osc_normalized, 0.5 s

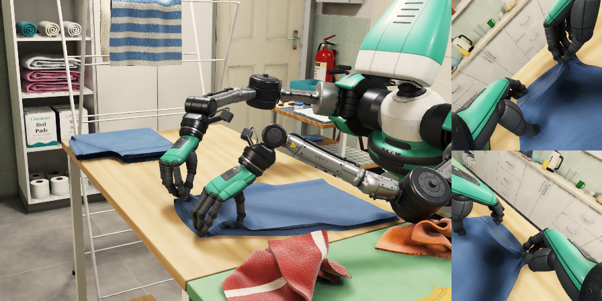R 742 -95 35, -7 22 -97, 95 31 1, 0, tips 19 52 120, 25 60 127, 4 52 123, -12 51 122, -28 53 109. L 731 50 17, 0 -3 -100, -98 18 0, 76, tips 15 -2 124, 22 -92 125, 4 -92 125, -13 -92 122, -28 -94 107. Base. Camera 1226 901 478, -49 -82 -29, -87 50 3

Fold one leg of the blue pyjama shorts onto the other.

[0.000, 0.000, 0.000, 0.000, 0.000, 0.000, 1.00, 0.000, 0.000, 0.000, 0.000, 0.000, 0.000, 0.000, 0.000, 0.000, 0.000, 0.000, 0.000, 0.000, 0.000, 0.000, -0.033, -0.002, -0.006, 0.000, 0.000, 0.000, -0.63, -0.005, 0.010, 0.002, -0.007, -0.001, 0.000, 0.000, 0.000, 0.000, 0.000, 0.000, 0.000, 0.000, 0.000, 0.000, 0.000, 0.000, 0.000]
